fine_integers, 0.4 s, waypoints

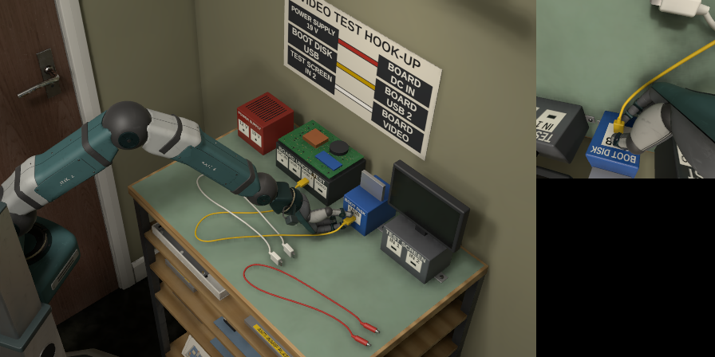R 427 -656 41, 41 -91 -2, 13 8 -99, 9, tips 15 29 124, 16 64 125, 7 43 68. Base. Camera -802 -910 1382, 67 25 -70, 34 -94 0
42729,-65596,4075,-2683,19789,-18779,926,1489,2917,12412,1571,6413,12540,667,4273,6810,0,0,0

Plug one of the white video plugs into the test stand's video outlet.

40196,-61603,5208,-1480,19917,-18597,1035,1493,2894,12415,1541,6501,12549,669,4323,7129,16,0,4
